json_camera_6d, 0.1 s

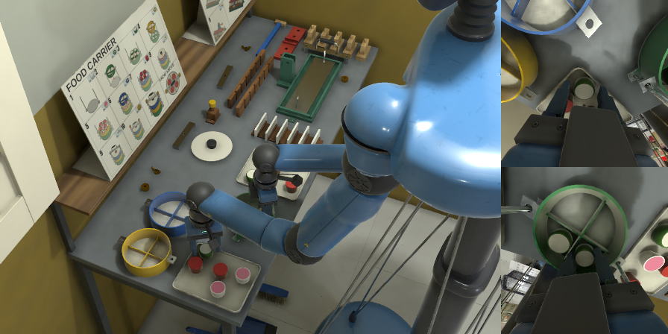R 42 125 1838, 0 67 74, -18 -73 66, 37. L -125 223 1759, 0 67 74, 98 -14 12, 54. Base. Camera 2315, 0 -67 -74
{"right": {"position": [0.042, 0.125, 1.838], "rotation": [-0.984, 0.135, -0.120, -0.181, -0.732, 0.657], "gripper": 0.037}, "left": {"position": [-0.125, 0.223, 1.759], "rotation": [-0.183, -0.729, 0.660, 0.983, -0.136, 0.123], "gripper": 0.054}, "base": [0.000, 0.000, 0.000]}

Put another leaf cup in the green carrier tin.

{"right": {"position": [0.042, 0.127, 1.841], "rotation": [-0.984, 0.131, -0.125, -0.180, -0.733, 0.656], "gripper": 0.045}, "left": {"position": [-0.124, 0.225, 1.761], "rotation": [-0.184, -0.730, 0.659, 0.983, -0.136, 0.125], "gripper": 0.036}, "base": [0.000, 0.000, 0.000]}
